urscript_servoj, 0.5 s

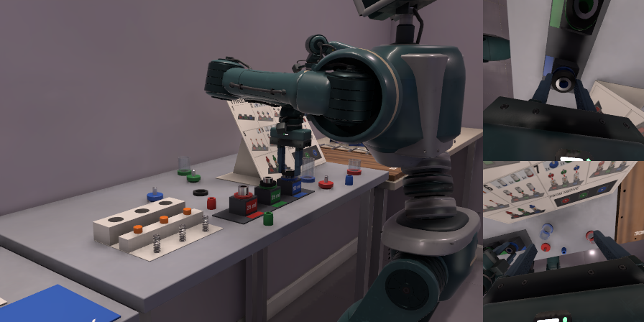R joints 97 65 -79 108 -82 105 -136, 419 -317 217, 0 0 -100, -1 -100 0, 110. L joints 94 1 -102 95 -87 78 4, 361 -79 72, 0 1 -100, 100 0 0, 42. Torso joints 406. Base. Camera -346 1084 406, 59 -78 -22, -80 -60 0
servoj([1.6916, 1.1382, -1.3811, 1.8774, -1.4310, 1.8388, -2.3703]) # right
rq_move(0) # right
servoj([1.6457, 0.0160, -1.7727, 1.6659, -1.5148, 1.3695, 0.0705]) # left
rq_move(157) # left
set_torso([0.406])
set_base([0.000, 0.000, 0.0000])

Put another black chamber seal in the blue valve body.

servoj([1.6336, 0.0145, -1.7838, 1.6637, -1.5280, 1.3583, 0.0718]) # left
rq_move(180) # left
set_base([0.000, 0.000, 0.0002])
